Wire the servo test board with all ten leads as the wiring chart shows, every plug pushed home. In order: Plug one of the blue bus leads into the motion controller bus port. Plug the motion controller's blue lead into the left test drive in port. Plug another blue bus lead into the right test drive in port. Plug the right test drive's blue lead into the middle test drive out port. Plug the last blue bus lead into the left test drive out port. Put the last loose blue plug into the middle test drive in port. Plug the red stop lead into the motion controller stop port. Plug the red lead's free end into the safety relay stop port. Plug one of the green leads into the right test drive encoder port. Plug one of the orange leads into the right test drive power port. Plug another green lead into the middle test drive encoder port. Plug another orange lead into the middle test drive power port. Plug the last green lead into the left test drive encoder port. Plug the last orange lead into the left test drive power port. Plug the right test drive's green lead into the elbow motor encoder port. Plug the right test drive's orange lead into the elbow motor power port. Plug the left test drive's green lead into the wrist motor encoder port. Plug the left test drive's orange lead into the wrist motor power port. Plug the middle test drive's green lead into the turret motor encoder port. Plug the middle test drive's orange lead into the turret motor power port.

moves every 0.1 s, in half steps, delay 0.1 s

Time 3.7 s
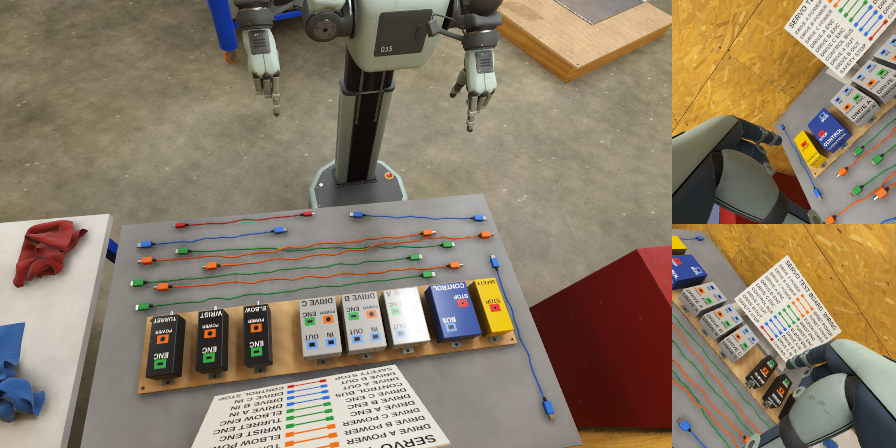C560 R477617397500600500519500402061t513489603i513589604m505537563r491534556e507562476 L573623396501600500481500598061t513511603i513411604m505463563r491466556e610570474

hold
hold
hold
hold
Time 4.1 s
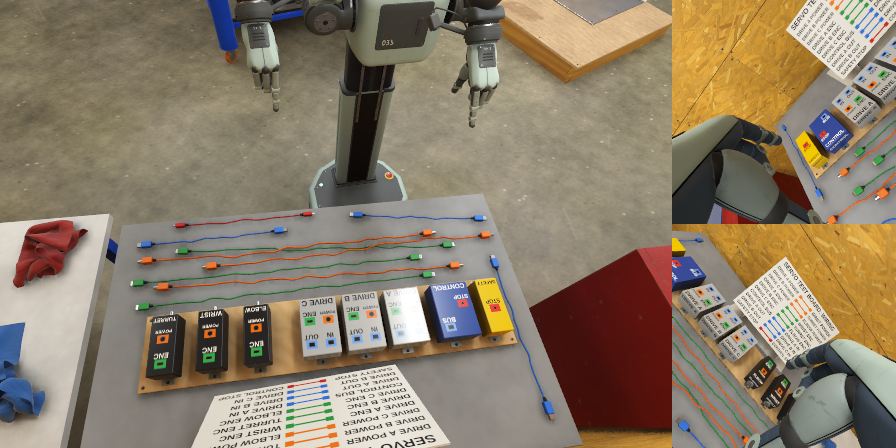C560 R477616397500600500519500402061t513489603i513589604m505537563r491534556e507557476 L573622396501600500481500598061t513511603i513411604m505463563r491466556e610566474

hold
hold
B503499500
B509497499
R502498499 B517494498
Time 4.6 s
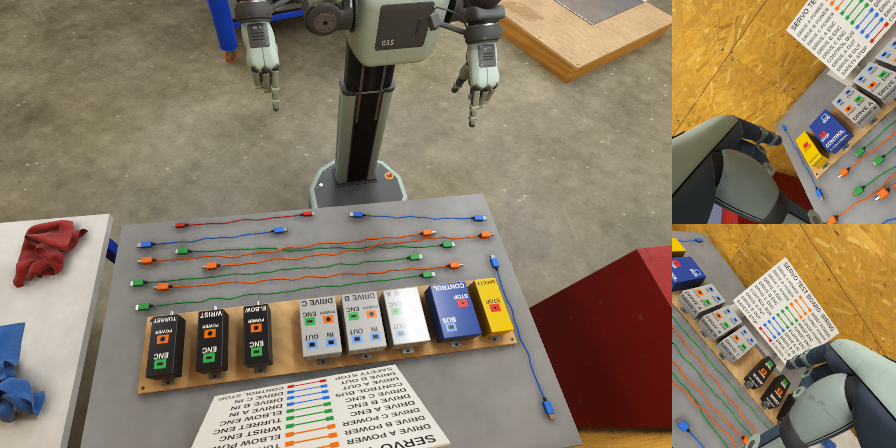C560 R477615397500600500519500402061t513489603i513589604m505537563r491534556e507557475 L573621396501600500481501598061t513511603i513411604m505463563r491466556e610566474

B525492497
L499502492 B532490497
B537488497
B543486496
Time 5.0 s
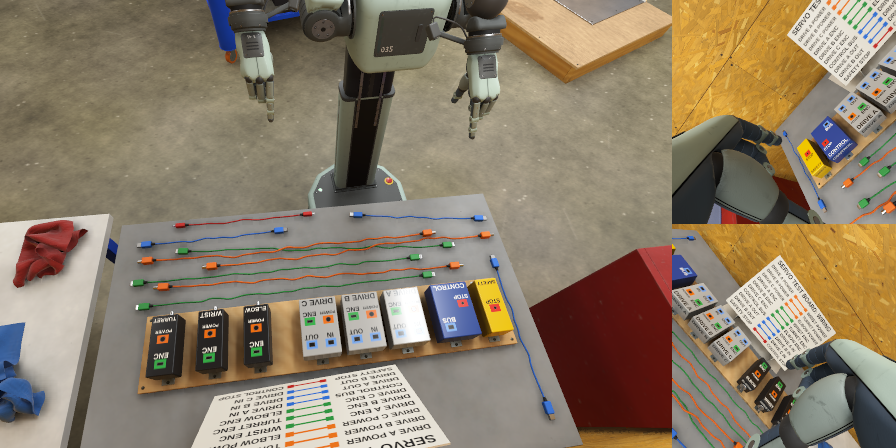C560 R475615387500600500518499402061t513489603i513589604m505537563r491534556e506557465 L571621386501600500482501598061t513511603i513411604m505463563r491466556e608566463

B547485495
B551484495
B553483495
B555482494
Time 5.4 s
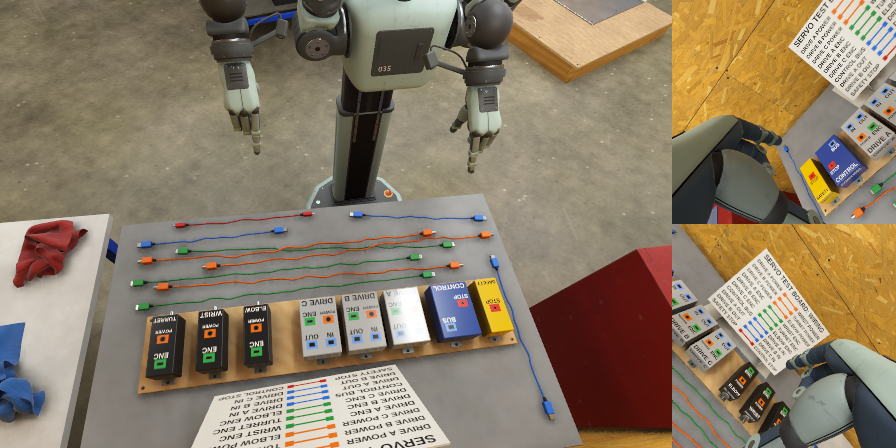C560 R470615367500600500517500401061t513489603i513589604m505537563r491534556e502557445 L567621365501600500483501599061t513511603i513411604m505463563r491466556e605566441

B557481494
B556482495
B555482495
B552483495
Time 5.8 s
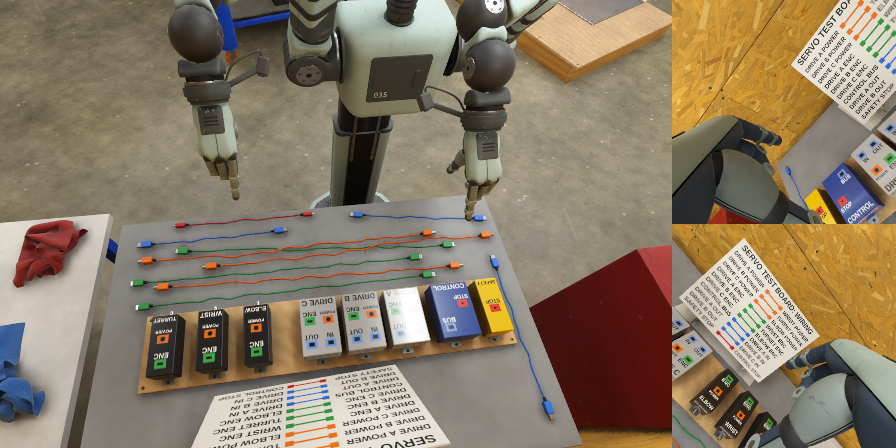C560 R465615343500600500515500401061t513489603i513589604m505537563r491534556e498557421 L561621339501600500485500599061t513511603i513411604m505463563r491466556e601566415

B549484495
B545486495
B539487496
B534489497
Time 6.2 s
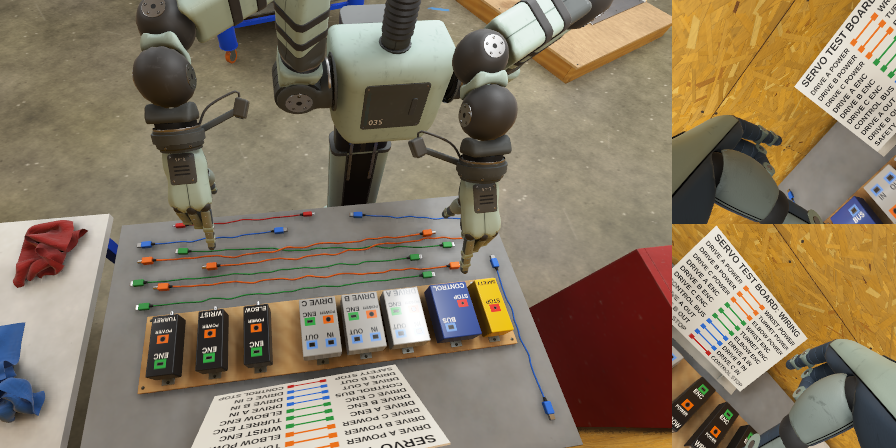C560 R459616322500600500514500401061t513489603i513589604m505537563r491534556e494557400 L555621317501600500486500599061t513511603i513411604m505463563r491466556e597566393

B528491497
B520494498
B513496499
hold
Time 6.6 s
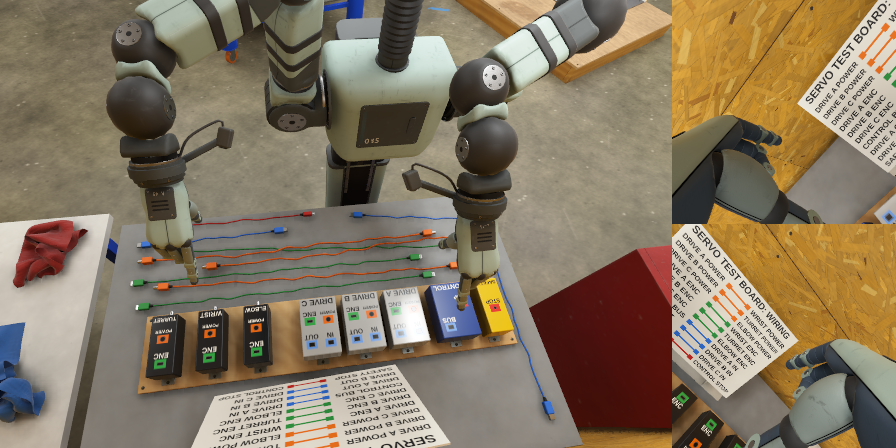C560 R456616310500600500513500401061t513489603i513589604m505537563r491534556e491557388 L552622303501600500487500599061t513511603i513411604m505463563r491466556e594565380

hold
hold
hold
hold
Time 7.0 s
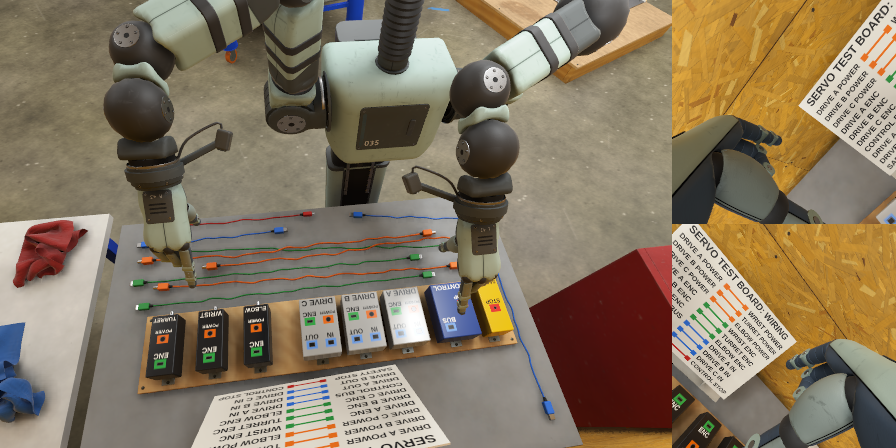C560 R456615310500600499513499401061t513489603i513589604m505537563r491534556e491557386 L552621303501600499487501599061t513511603i513411604m505463563r491466556e594565378

hold
hold
hold
hold
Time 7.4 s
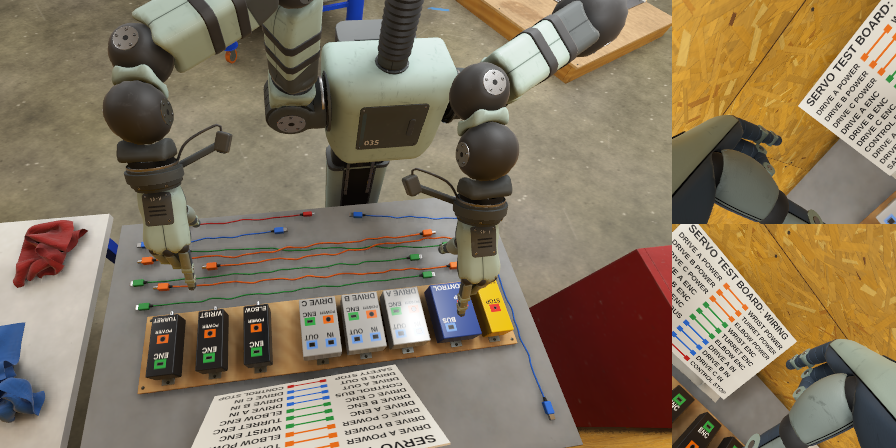C560 R456615308500600500513500401061t513489603i513589604m505537563r491534556e491557386 L552622302501600500487500599061t513511603i513411604m505463563r491466556e594566378

Rt500501500i500499500 L524520517502510506500t500499500i500501500
Rt500505501i500496501 L545546528503522514500t500495501i500504501
Rt500508501i500493501 L568570538505534519500t500492501i500508501
Rt500510501i500491501 L582582546507542523500t500490501i500510501
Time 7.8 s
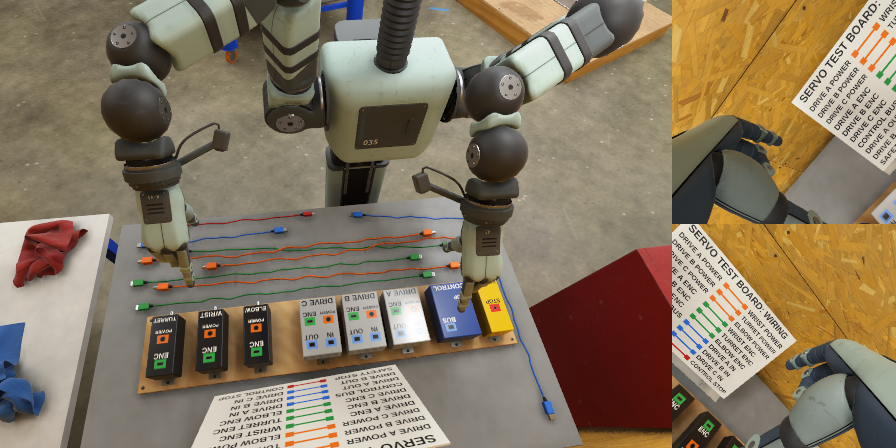C560 R455615309501600500513500401058t513491604i513587604m505537563r491534556e491557386 L555626305497600501495499600058t513509604i513413604m505463563r491466556e604567378

Rt500511500i500489500 L584588551506546528500t500489500i500511500
Rt500511500i500489500 L582588552506546528500t500489500i500510500
R497500503t500511500i500489500 L582588552507546525500t500489500i500511500
Rt500511500i500489500 L579588549507544525500t500489500i500511500
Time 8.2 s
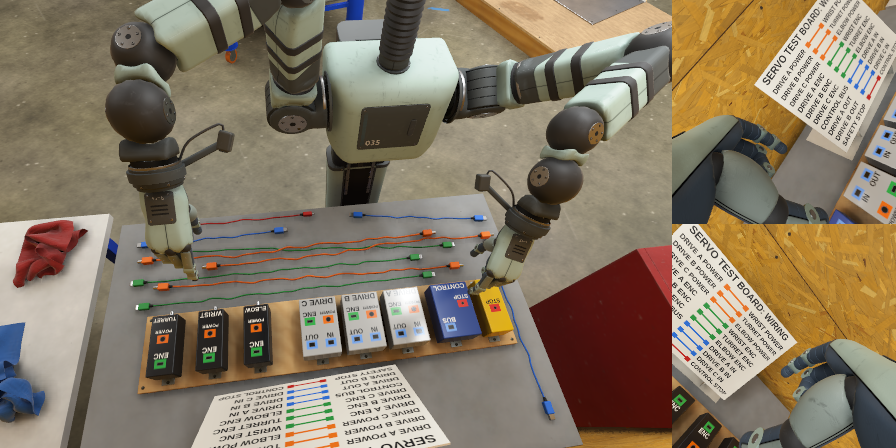C560 R456615309500600500513500401039t513504604i513575605m505537563r491534556e491557386 L573644314481598509527496596039t513496604i513426605m505463563r491466556e637583383

Rt500512500i500489500 L578588547509542522500t500488500i500511500
Rt500504500i500495500 L580592546510542520500t500496500i500504500e555588532
Rt501519496i502480496m500500498r500500498 L579592545512542519500t501481496i502519496m500500498r500500498
Rt500498500i500499500m500500499r501500500 L579592545513540517500t500502500i500501500m500500499r501500500
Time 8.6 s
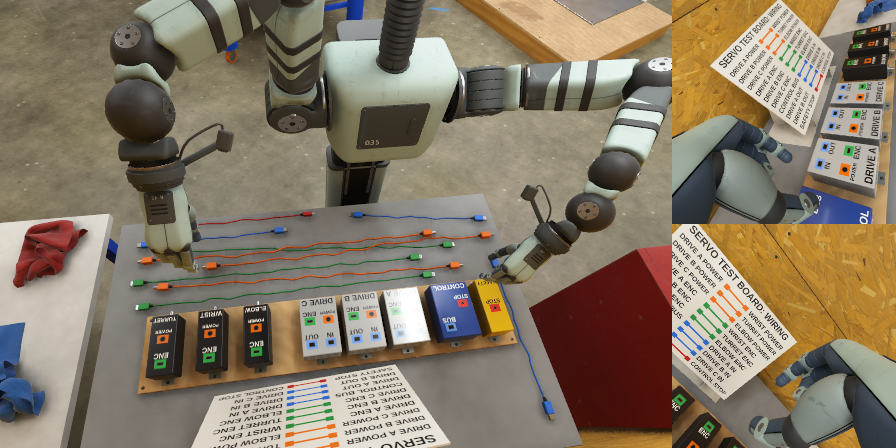C560 R456615309500600500513500401021t513516604i513562605m505537563r491534556e491557386 L590664325471592524557497582021t513484605i513438605m505463563r491466556e655604392

Rt500499500i499500500 L579594545512540515500t499501500i499501500m500500501
Rt500498501i499503501m500500501r500500501 L577594545514540514500t500502501i499497501m500500501r500500501
Rt500500501i499502501 L575594544515538511500t502480495i502518495m500500499r500500498
L575594544516538509500t500500501i500499500m499500500r499500500
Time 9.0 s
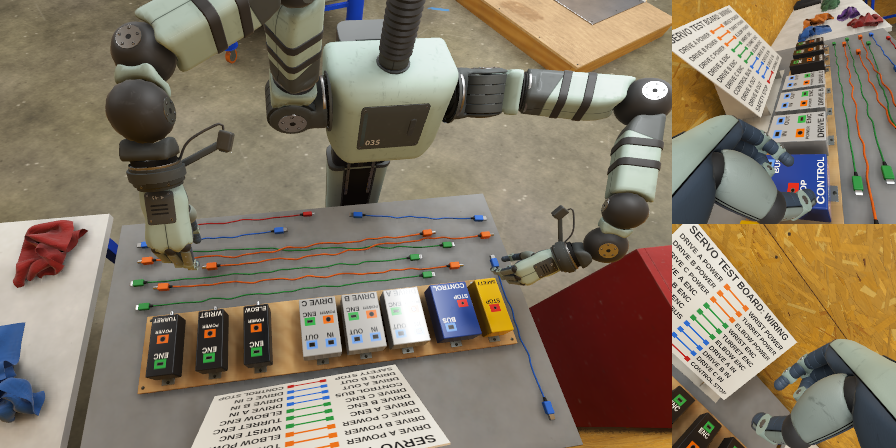C560 R456615309500600500513500401017t513518604i513558605m505537562r492534555e491557386 L608684335469585543579498561017t513482604i513442605m505463563r492466556e657612390

L575596546516538509500t499503501i499495501m500500501
L575594544517538511500t499510502m500500501r500500501
L570594542519538510500
L559590535518538508500
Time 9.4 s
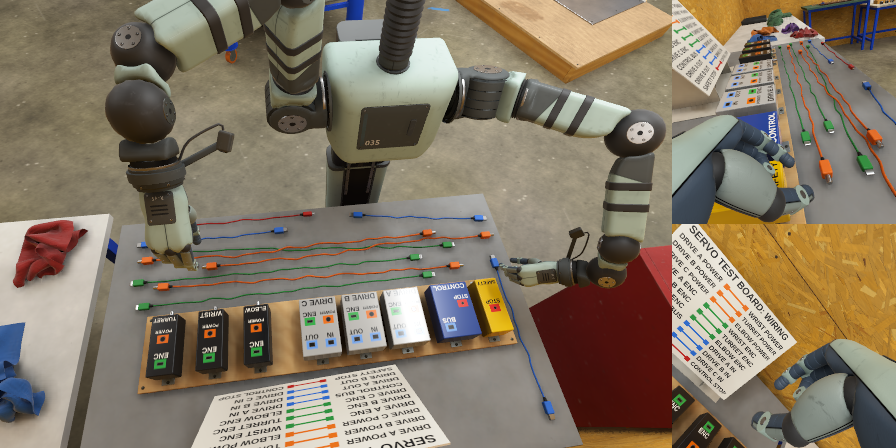C560 R456615309500600500513500401016t513519605i513559606m505537562r492534556e491557386 L624704344477576561593499537014t513479605i513442605m505463563r491466555e650619374

L536582522515534505500
L512564508511526502500
L500536504506514500500
L497512503
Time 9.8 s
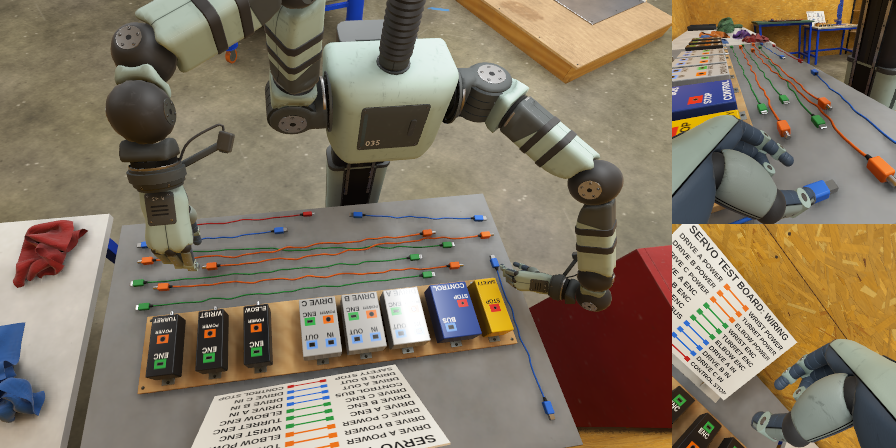C560 R456615309500600500513500401016t513519605i513559606m505537562r492534556e491557386 L633722349489567573599501514016t513480604i513441605m505463563r492466555e638639361

hold
hold
hold
hold
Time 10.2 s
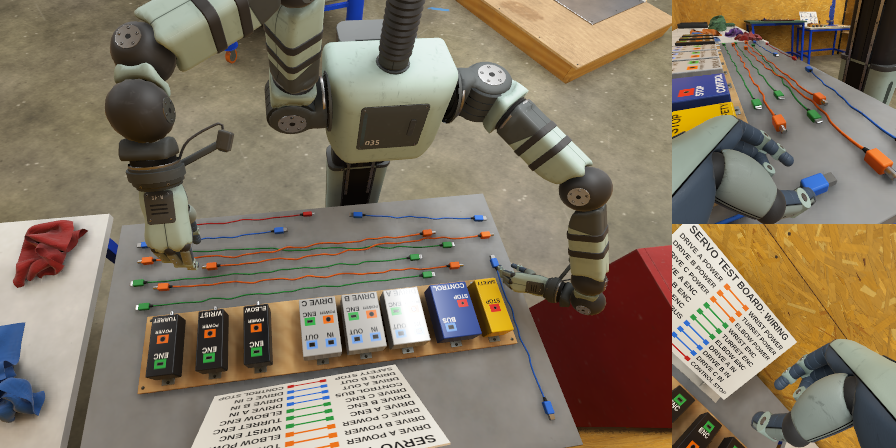C560 R456615309500600500513500401016t513519605i513559606m505537562r492534556e491557386 L632724349490567574599500513016t513481604i513441605m505463563r492466555e637641360

L498496501
R497500503 L497496503
hold
hold
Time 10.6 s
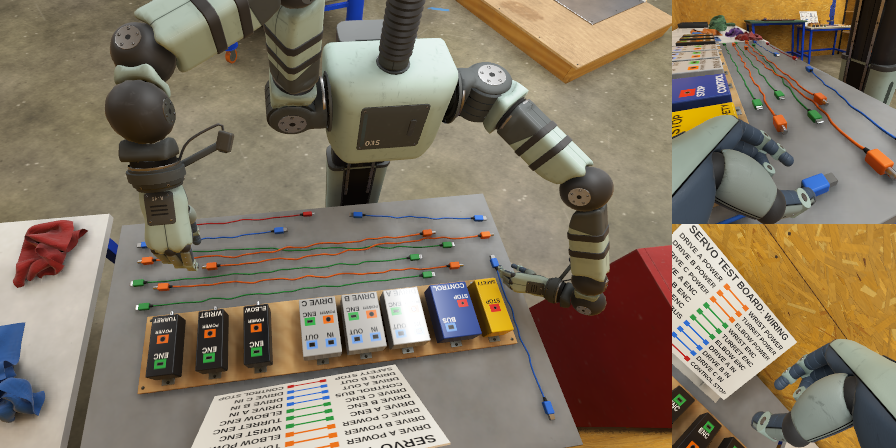C560 R456615309500600500513500401016t513519605i513559606m505537562r492534556e491557386 L632724349490567574599500513016t513481604i513441605m505463563r492466555e637641360

R497498503
hold
L495510508
L485530523
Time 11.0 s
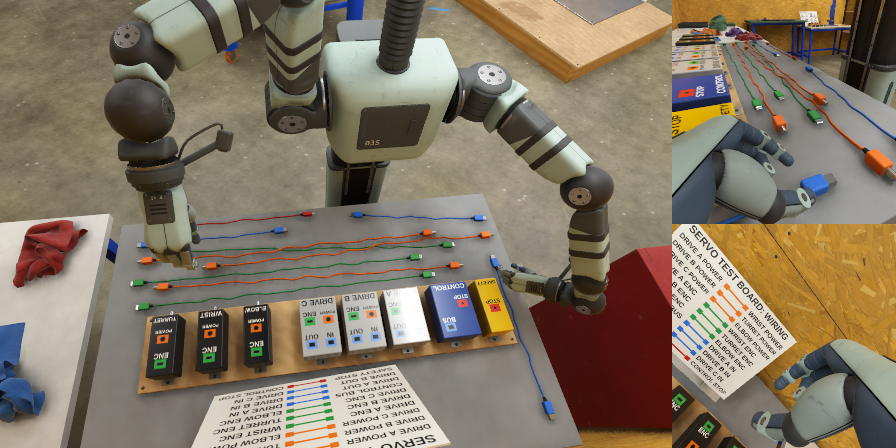C560 R456615309500600500513500401016t513519605i513559606m505537562r492534556e491557386 L632724349490567574599500513016t513481604i513441605m505463563r492466555e637641360

L484544530
L488544526
L494532517
hold
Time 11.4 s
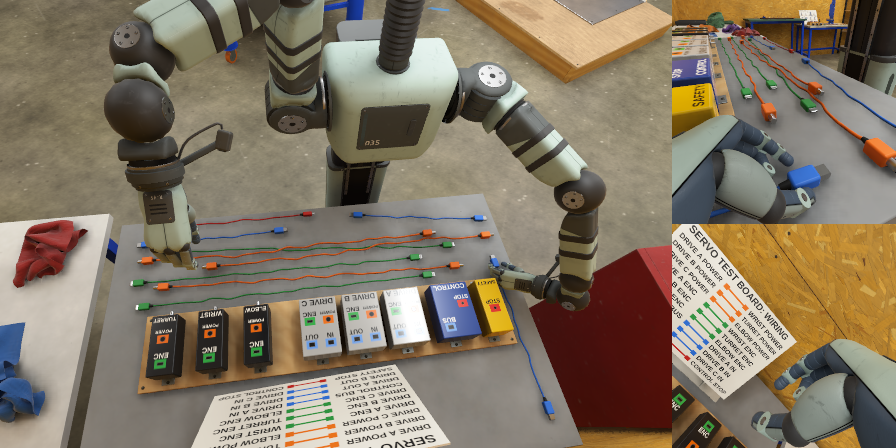C560 R456615309500600500513500401016t513519605i513559606m505537562r492534556e491557386 L630732354490567574599501513016t513481604i513441605m505463563r491467555e637645362

hold
hold
hold
L502498493
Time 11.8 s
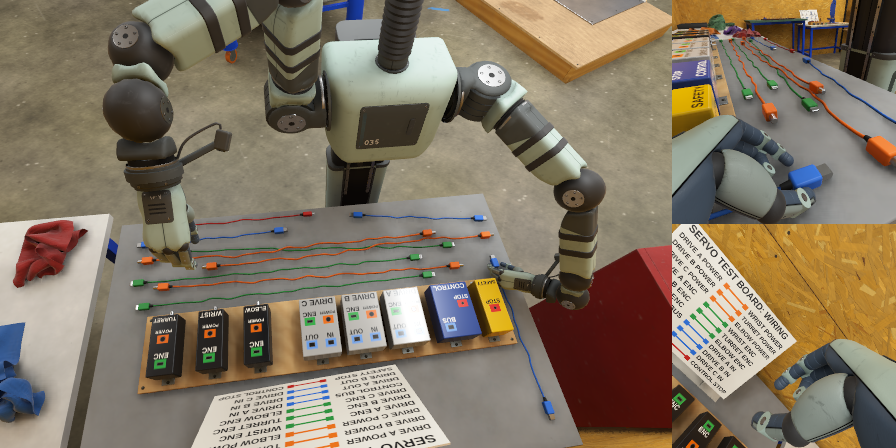C560 R456615309500600500513500401016t513519605i513559606m505537562r492534556e491557386 L629732354489568572599502513016t513481604i513441605m505463563r491467554e638646362

L504482477505502496500r501499502
L506460459r500499502
L507444450r500500501
L505448462
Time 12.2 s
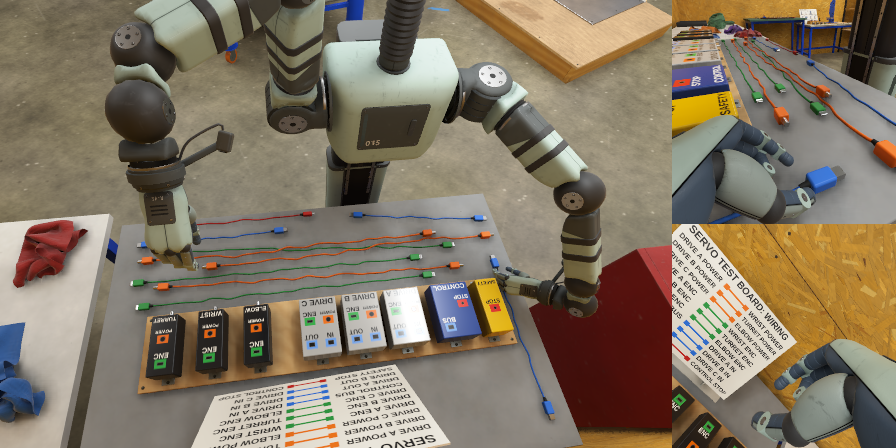C560 R456615309500600500513500401016t513519605i513559606m505537562r492534556e491557386 L631727347491567573599500512016t513481604i513441605m505463563r492466556e636645360

L501460476r500500499
L499476487
hold
hold
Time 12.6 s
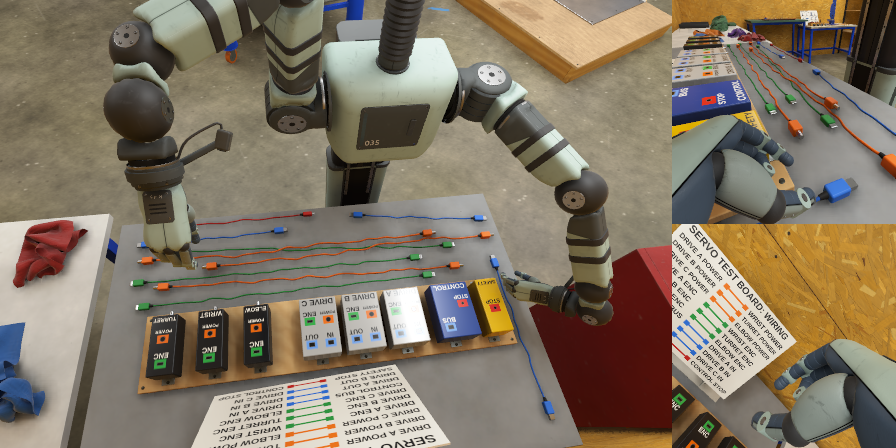C560 R456615309500600500513500401016t513519605i513559606m505537562r492534556e491557386 L631720342491567574599500512016t513481604i513441605m505463563r492466556e635642358

hold
hold
hold
L498498505
L498500505
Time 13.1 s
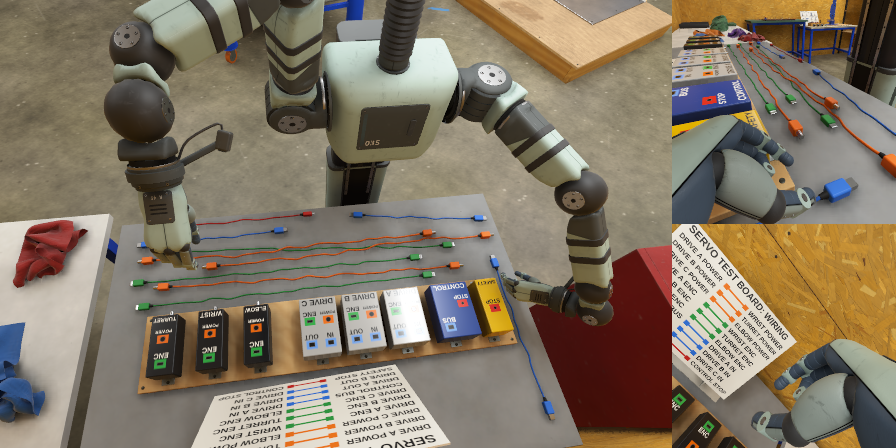C560 R456615309500600500513500401016t513519605i513559606m505537562r492534556e491557386 L631720342491567574599500512016t513481604i513441605m505463563r492466555e634642358

hold
hold
hold
L495500526491498499500
L491502549480498497500
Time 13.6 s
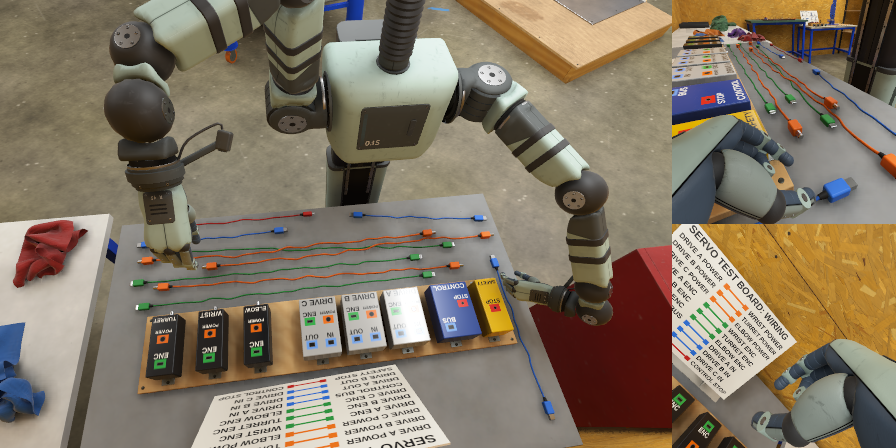C560 R456615309500600500513500401016t513519605i513559606m505537562r492534556e491557386 L631720342491567574599500512016t513481604i513441605m505463563r492466555e635642358

L489508560473498497500
L487520561473498497500
L490538542482500498500
L496548517491500499500
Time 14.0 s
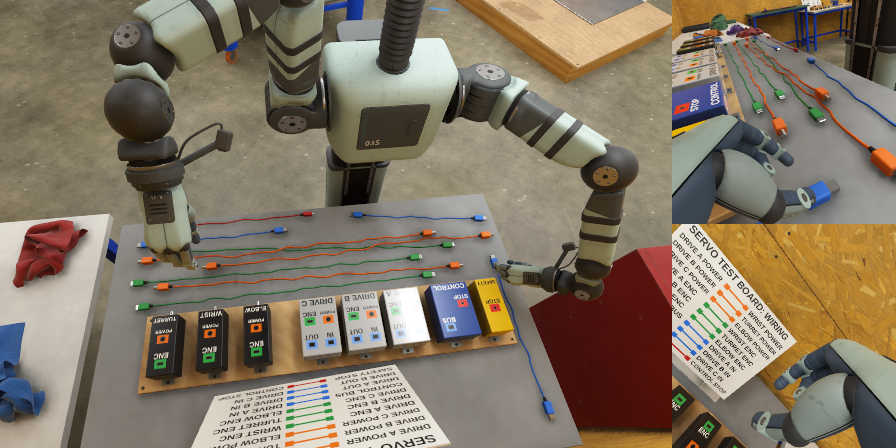C560 R456615309500600500513500401016t513519605i513559606m505537562r492534556e491557386 L630723353492579561599500513016t513481604i513441605m505463563r492466555e644629366

L497546503
L498534501
L499518503
hold
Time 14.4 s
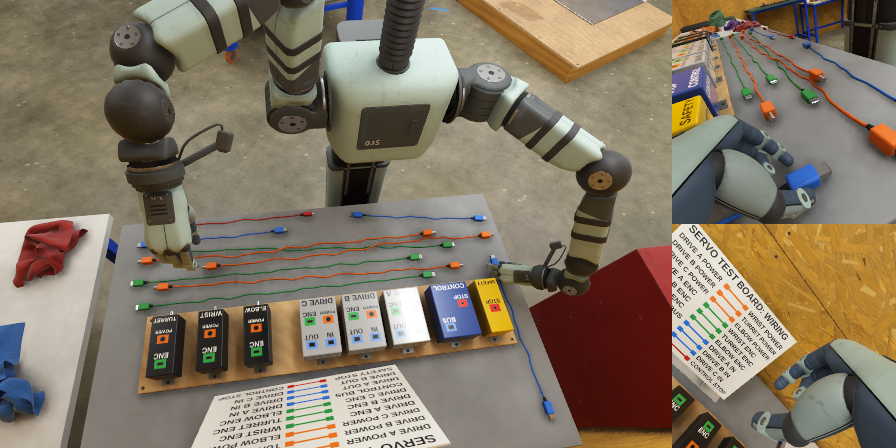C560 R456615309500600500513500401016t513519605i513559606m505537562r492534556e491557386 L629733355492581559599500513016t513481604i513441605m505463563r492466555e644635366

hold
hold
L499498503t498500500
L499494503t499499500i500501500
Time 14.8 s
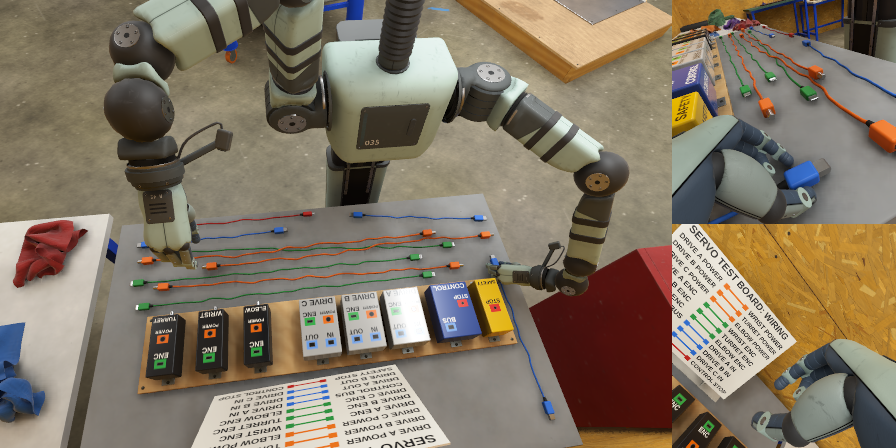C560 R456615309500600500513500401016t513519605i513559606m505537562r492534556e491557386 L629733355492581558599500513016t514481604i513441605m505463563r492466555e644636366

Lt499496500i500504500
Lt500495500
Li500504500
Lt500496500i500505500
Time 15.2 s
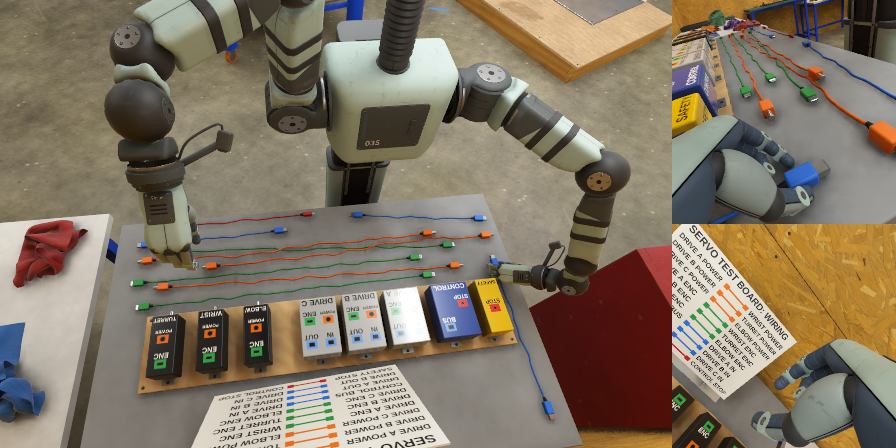C560 R456615309500600500513500401016t513519605i513559606m505537562r492534556e491557386 L629733355492581558599500513011t513478604i513444605m505463563r492466555e644635366

Lt500496500
Lt500496500i501505500
Lt500498499i500503499
Lt500494498i501507498m500500498r500500499
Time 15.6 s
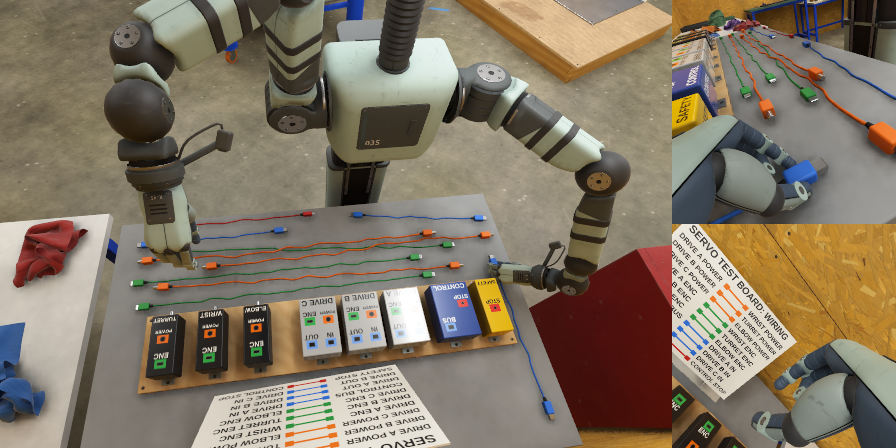C560 R456615309500600500513500401016t513519605i513559606m505537562r492534556e491557386 L629733355492581558599500513007t513475605i513447606m505463563r492466555e644635366

Lt501489496i502511496m500500497r500500497
hold
Lt501488497i502511497m500500497
Lt501489497m500500497r500500498
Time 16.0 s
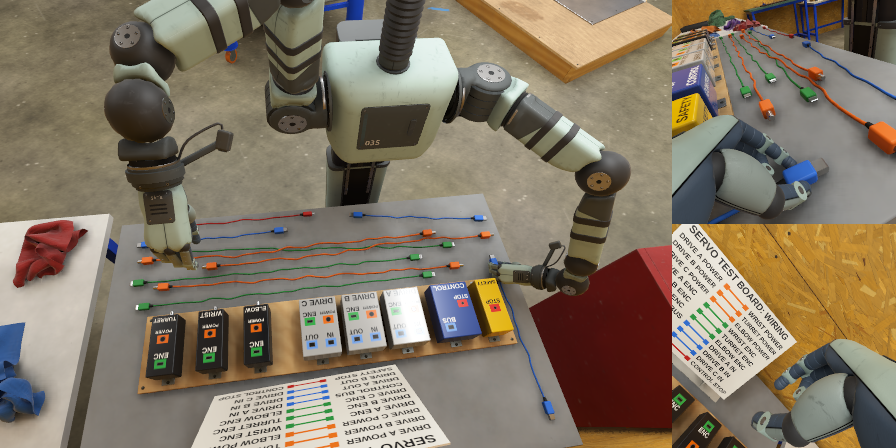C560 R456615309500600500513500401016t513519605i513559606m505537562r492534556e491557386 L629733355492581558599500513006t513474604i514448605m505463560r492466553e644635366

Lr500500498
Li501511496m500500497r500500498
hold
Lm500500498r500500498
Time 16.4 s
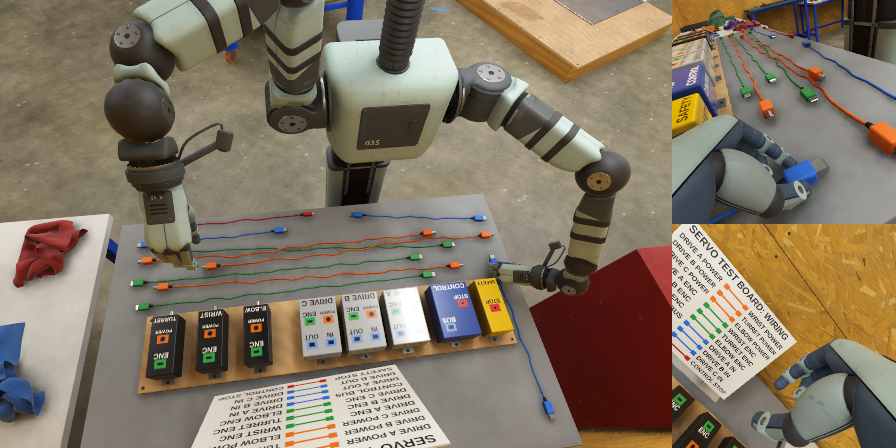C560 R456615309500600500513500401016t513519605i513559606m505537562r492534556e491557386 L629733355492581558599500513006t513474604i513448605m505463557r492466551e644635366

Lm500500498
hold
Lm500500498r500499498
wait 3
Lm500499499r500499499
hold
Le493498492
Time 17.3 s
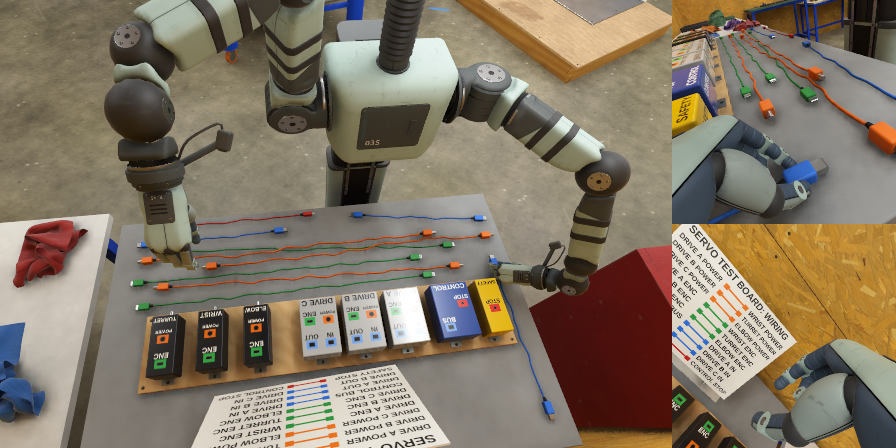C560 R456615309500600500513500401016t513519605i513559606m505537562r492534556e491557386 L629733355492581558599500513006t513474604i513448605m505463553r492465547e644635366

hold
L499496503
L499486503500500500500e496494495
L499460503e497466493
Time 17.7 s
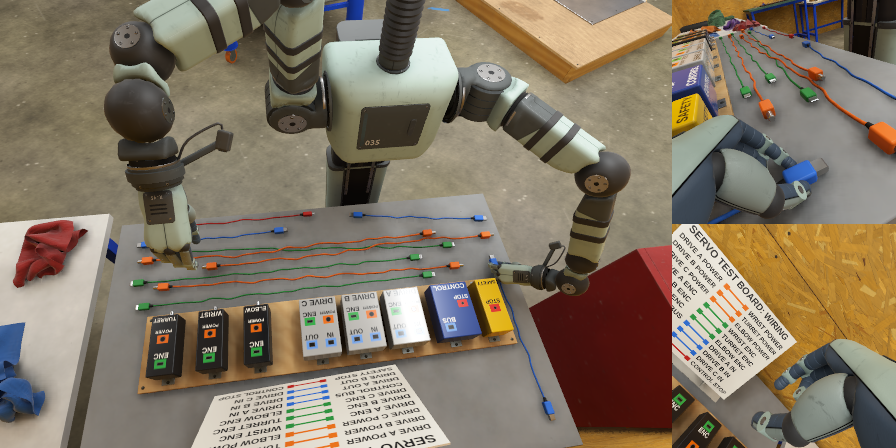C560 R456615309500600500513500401016t513519605i513559606m505537562r492534556e491557386 L629733355492581558599500513006t513474604i513448605m505462552r492464547e643635365

L498434501
L499414496500494500500
L499400492503488501500
L501392485503482503500
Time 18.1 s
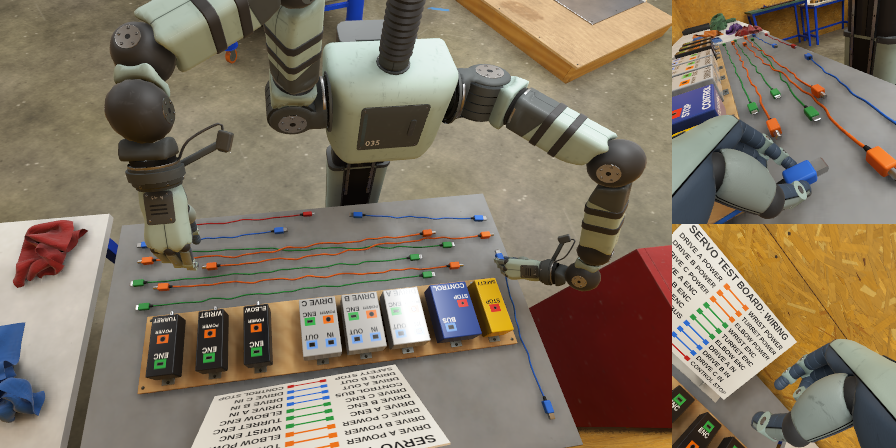C560 R456615309500600500513500401016t513519605i513559606m505537562r492534556e491557386 L629720354492581558599500514006t513474604i513448605m505462552r492464547e644623365

L502388478503478503500
L503388475503474503500
L504386473503472503500
L504386473505472502500
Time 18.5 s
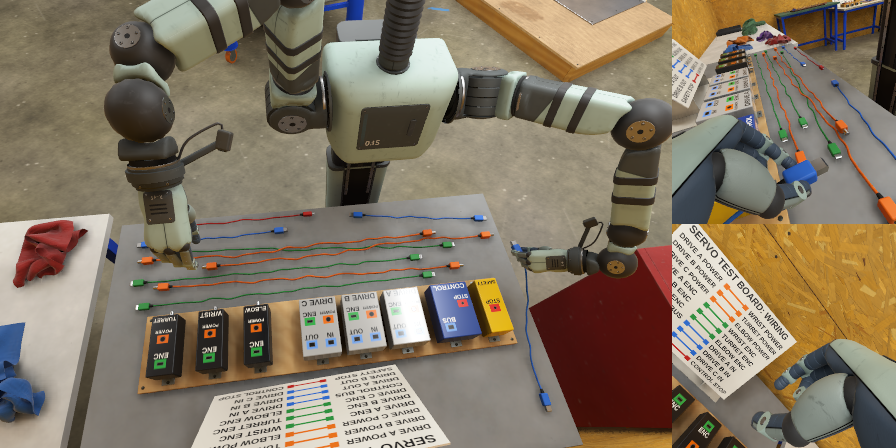C560 R456615309500600500513500401016t513519605i513559606m505537562r492534556e491557386 L630697349481580557595501530006t513474604i513448605m505462552r492464547e648607375

L503384473505474502500
L503386473503474503500
L504386473503472503500
L505388474505472502500
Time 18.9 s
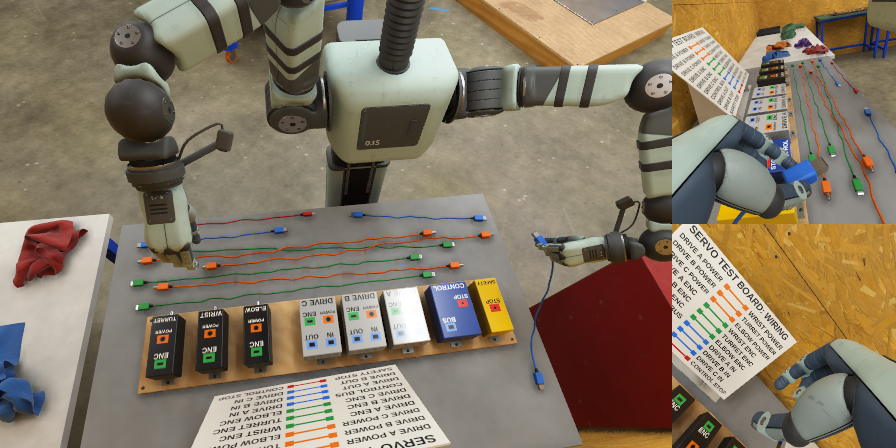C560 R456615309500600500513500401016t513519605i513559606m505537562r492534556e491557386 L631672343468578554587501549006t513474604i513448605m505462552r492464547e651598389

L505386474505474502500
L503386473503474501500
L503384473503472501500
L503386475503472501500
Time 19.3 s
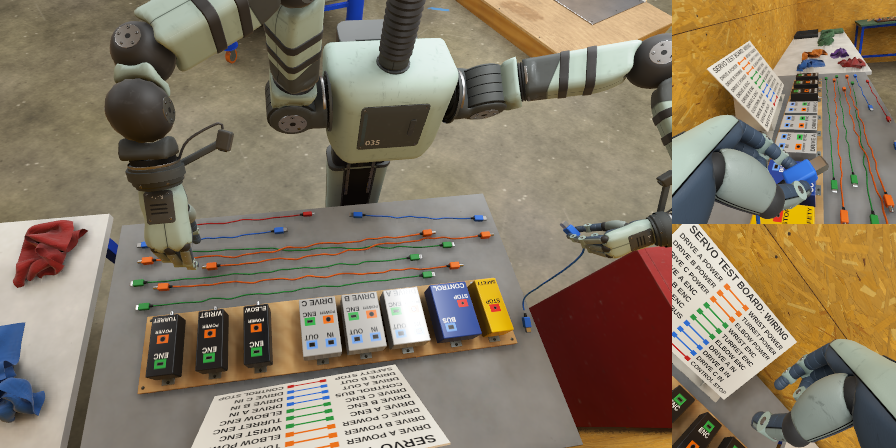C560 R456615309500600500513500401016t513519605i513559606m505537562r492534556e491557386 L632647337456576548575501566006t513474604i513448605m505462552r492464547e652593399

L503386475503474503500
L503384473503472503500
L494390472503470503500
L468404472503464503500
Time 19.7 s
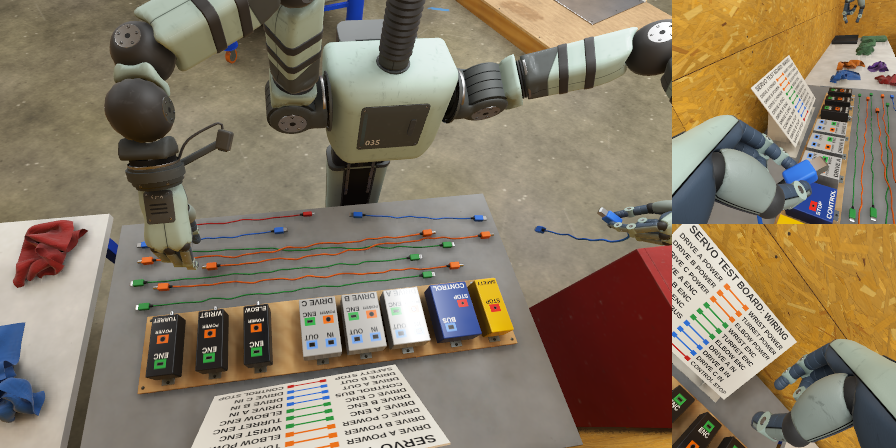C560 R456615309500600500513500401016t513519605i513559606m505537562r492534556e491557386 L633623331446574539560501580006t513474604i513448605m505462552r492464547e651590403

L438426472503458503500
L410460477502458506500
L394488481500458506500e520522531
L388500483500458506500e526536518
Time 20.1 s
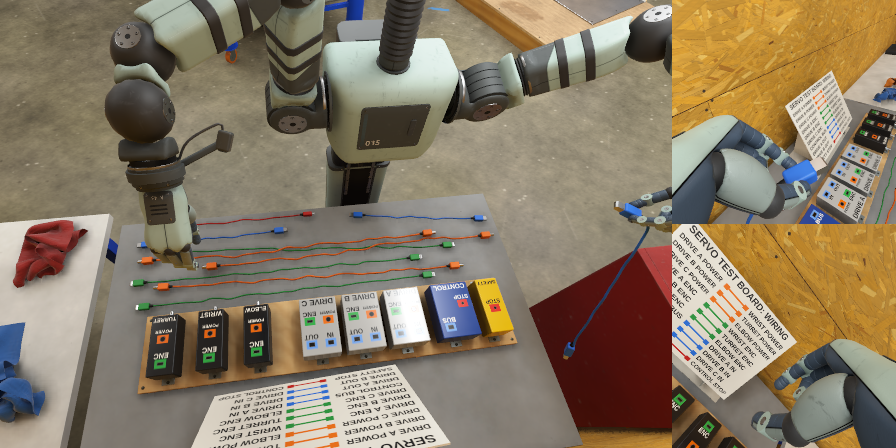C560 R456615309500600500513500401016t513519605i513559606m505537562r492534556e491557386 L621607324434571524534500594006t513474604i513448605m505462552r492464547e651588409

L394506485502460506500e520534503
L391508484502460506500t502490497e512524487
L398506486500462504500e504510477
L415504490500468504500e496500474
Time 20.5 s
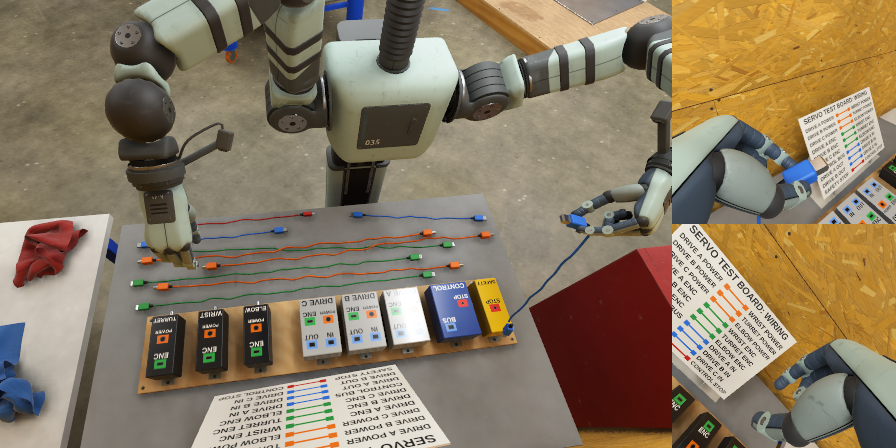C560 R456615309500600500513500401016t513519605i513559606m505537562r492534556e491557386 L598608320427569504505500600006t513474604i513448605m505462552r492464547e655594410

L438502494501478504500e494496474
L470500499501490502500
hold
hold
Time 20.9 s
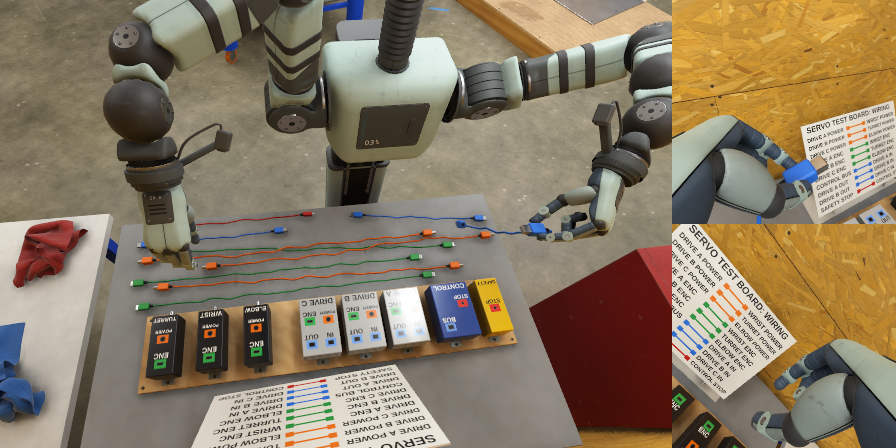C560 R456615309500600500513500401016t513519605i513559606m505537562r492534556e491557386 L585609318426567491488499599006t514474604i513448605m505462552r492464547e654593405

hold
L499498503
hold
L496498501
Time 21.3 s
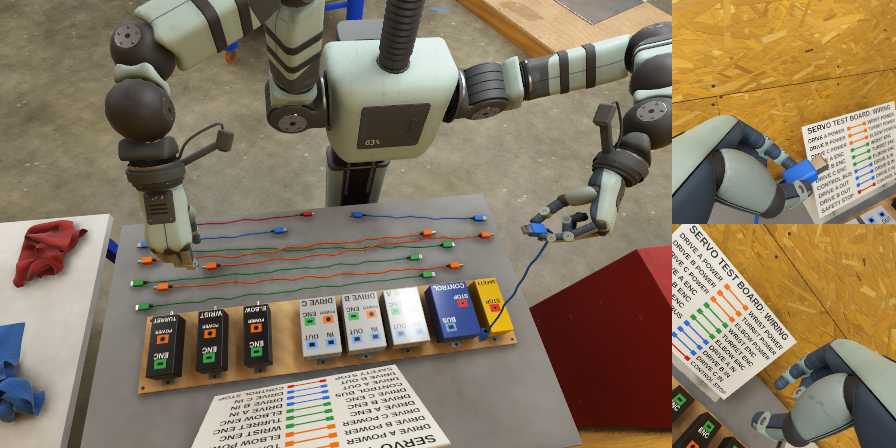C560 R456615309500600500513500401016t513519605i513559606m505537562r492534556e491557386 L585609318426567491488500599006t514474604i513448605m505462552r492464547e654594405

hold
hold
hold
hold
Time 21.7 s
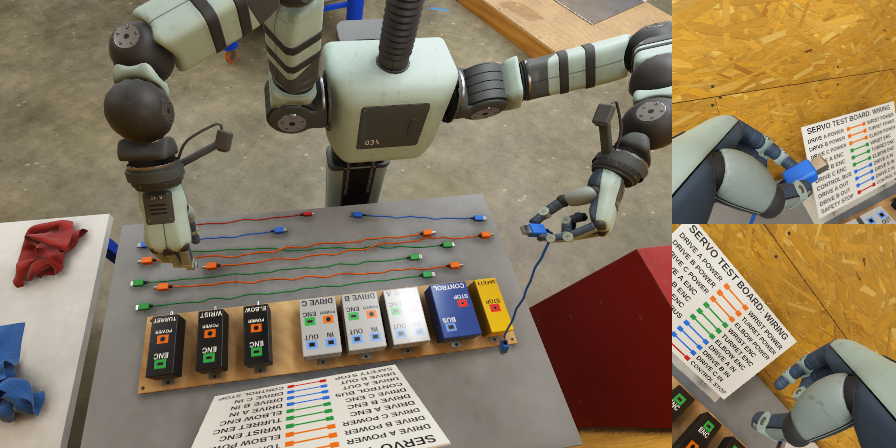C560 R456615309500600500513500401016t513519605i513559606m505537562r492534556e491557386 L585609317426567491488500599006t514474604i513448605m505462552r492464547e654593405

B497497500
B489489500
B479479500
L486494509 B469469500
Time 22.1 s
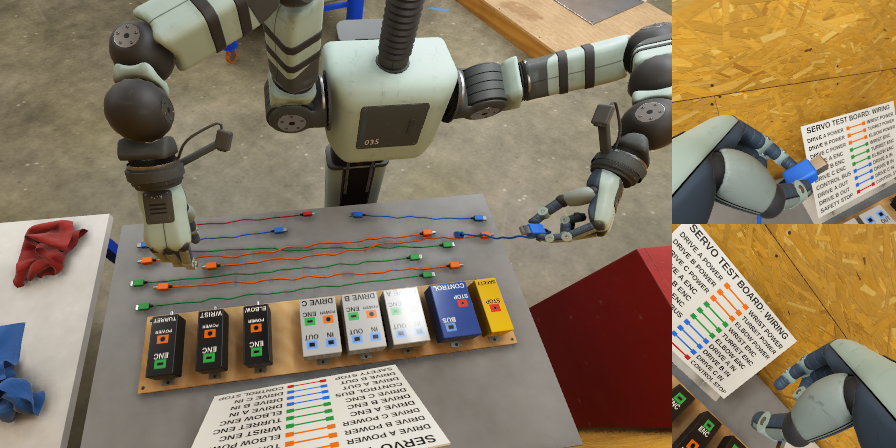C560 R455615310500600500513500401016t513519605i513559606m505537562r492534556e489557387 L584610318426567492488499599006t514474604i513448605m505462552r492464547e652593407

B462463500
B458459500
B458459500
L506502498500498500500 B461461501
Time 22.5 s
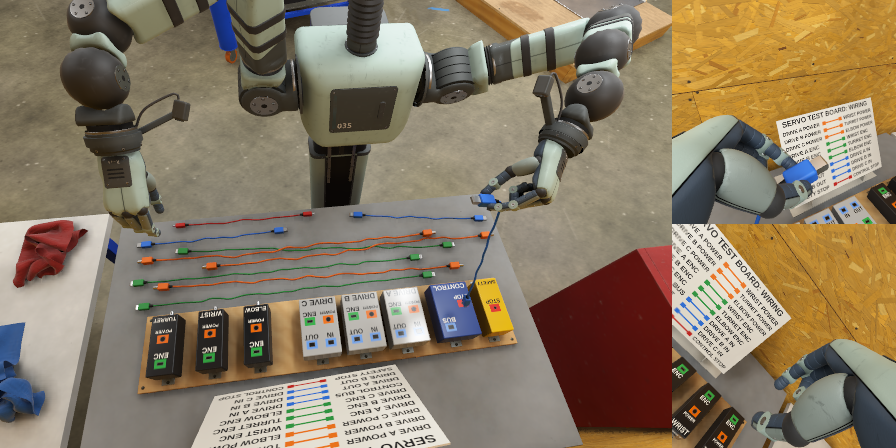C560 R436615324501600499513499401016t513519605i513559606m505537562r492534556e472557401 L565609333426567491488500599006t514474604i513448605m505462552r492464547e635593420

Lt500490497 B467467501
B476476500
B486487500
hold
